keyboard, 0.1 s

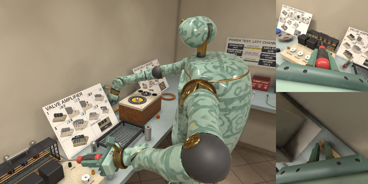R -221 680 1273, -42 89 -17, -35 1 94, 17. L -179 506 554, -92 30 26, 27 -1 96, 29. Base. Camera 735, 0 40 92, 100 0 0

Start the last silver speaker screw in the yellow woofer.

R> f5 L> x28
